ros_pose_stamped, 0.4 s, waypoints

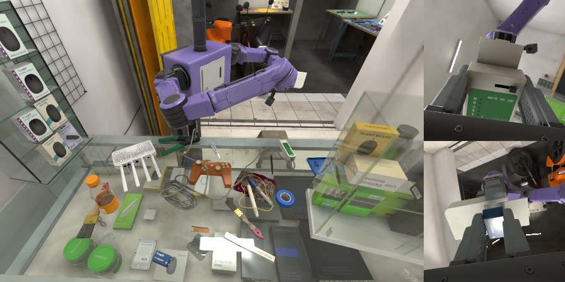R 482 1 1268, -22 86 -46, -97 -24 1, 25. L 463 61 1254, 20 -86 46, 10 -45 -89, 63. Base. Camera 716 -752 1608, -46 58 -67, 79 62 -1
right_pose: {position: {x: 0.4816, y: 0.0008, z: 1.2678}, orientation: {x: -0.673, y: 0.529, z: 0.410, w: 0.316}}
right_gripper: {position: 0.0253}
left_pose: {position: {x: 0.4631, y: 0.0613, z: 1.2542}, orientation: {x: -0.060, y: 0.514, z: -0.850, w: 0.097}}
left_gripper: {position: 0.0630}
base: {forward: 0.0000, left: 0.0000, turn_left: 0.000}

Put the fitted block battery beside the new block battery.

right_pose: {position: {x: 0.4815, y: -0.1232, z: 1.2551}, orientation: {x: -0.602, y: 0.663, z: 0.303, w: 0.326}}
right_gripper: {position: 0.0000}
left_pose: {position: {x: 0.4629, y: 0.0609, z: 1.2545}, orientation: {x: -0.060, y: 0.514, z: -0.850, w: 0.097}}
left_gripper: {position: 0.0530}
